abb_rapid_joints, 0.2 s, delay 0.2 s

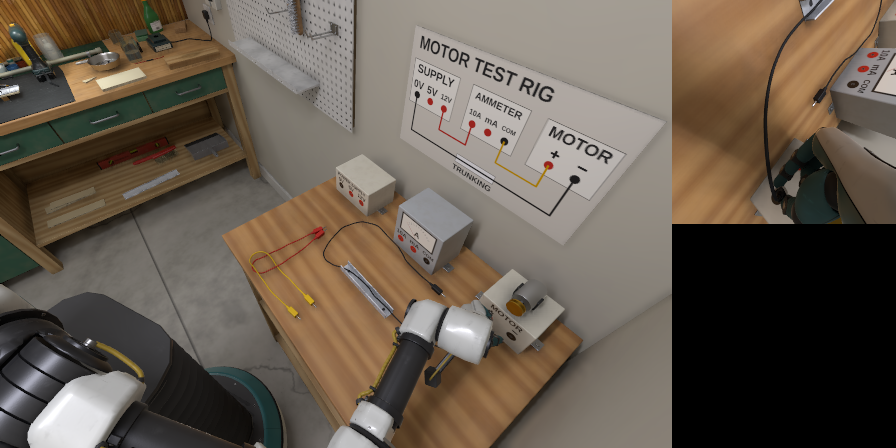R joints 7 67 82 55 -54 -71, 458 -692 65, 23 -74 -63, 65 60 -46, 0, tips 1 36 122, 17 51 124, 6 45 63, -11 43 56, -22 42 51. Torso joints 305. Base. Camera 88 -530 767, 57 30 -76, 43 -90 -3
MoveAbsJ [7.3,67.1,82.3,55.4,-53.8,-70.6], vmax, fine, tool0;
g_MoveTo 0.0;
Set_thumb [0.6,36.1,121.9];
Set_index [17.3,51.2,124.0];
Set_middle [6.4,45.0,62.9];
Set_ring [-10.5,43.1,56.0];
Set_little [-22.1,42.3,50.7];
Set_torso [305.1];
Set_base [0.0,0.0,0.0];

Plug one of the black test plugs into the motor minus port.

MoveAbsJ [4.9,65.1,85.2,42.8,-52.7,-44.8], vmax, fine, tool0;
Set_thumb [10.7,54.3,116.7];
Set_index [19.9,35.5,116.6];
Set_middle [6.3,45.0,62.9];
Set_ring [-10.7,43.4,56.0];
Set_little [-21.7,42.3,50.7];
